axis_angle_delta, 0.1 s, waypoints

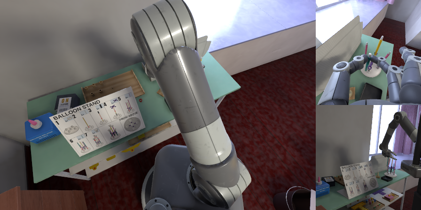R 660 85 283, 66 -53 -53, -60 -80 5, 3, tips 0 -12 175, 30 95 176, 0 14 177, -30 108 170. Camera 5 165 937, 48 6 -87, 12 -99 0

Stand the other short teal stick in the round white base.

position: 0.8 -3.3 -1.8; rotation: 0.01 -0.01 -1.00 6.7; gripper: 0.0; thumb: 0.0 2.5 -1.4; index: 0.0 0.1 0.0; middle: 0.0 -3.9 -2.4; ring: 0.0 0.0 0.0
